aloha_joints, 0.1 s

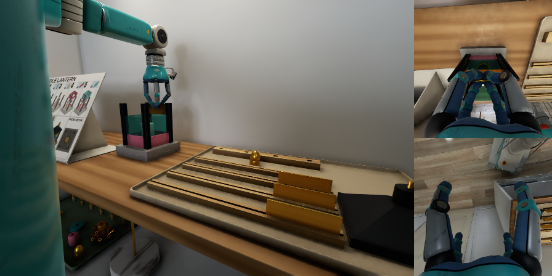R joints 107 78 -68 120 121 -99 10, 354 -246 1051, 0 0 -100, 50 86 0, 126, tips 0 -73 123, 72 0 123, 0 72 123, -72 0 123. L joints 92 95 -94 56 -71 91 -47, 413 694 961, 0 0 -100, 90 -43 0, 5, tips 0 10 123, 10 0 123, 0 -9 123, -9 0 123. Torso joints 341. Base. Head 51 12. Camera 136 73 984, 61 76 -21, 78 -63 0
[1.610, 1.660, -1.644, 0.969, -1.241, 1.597, -0.829, 0.04, 0.000, 0.010, 0.123, 0.010, 0.000, 0.123, 0.000, -0.009, 0.123, -0.009, 0.000, 0.123, 1.873, 1.354, -1.185, 2.098, 2.110, -1.724, 0.175, 1.00, 0.000, -0.073, 0.123, 0.072, 0.000, 0.123, 0.000, 0.072, 0.123, -0.072, 0.000, 0.123, 0.341, 0.000, 0.000, 0.000, 0.895, 0.213]

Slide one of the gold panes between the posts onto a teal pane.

[1.624, 1.658, -1.637, 0.955, -1.250, 1.618, -0.835, 0.08, 0.000, 0.012, 0.122, 0.013, 0.000, 0.122, 0.000, -0.012, 0.123, -0.012, 0.000, 0.123, 1.872, 1.354, -1.185, 2.099, 2.110, -1.724, 0.175, 1.00, 0.000, -0.073, 0.123, 0.072, 0.000, 0.123, 0.000, 0.072, 0.123, -0.072, 0.000, 0.123, 0.341, 0.000, 0.000, 0.000, 0.895, 0.213]
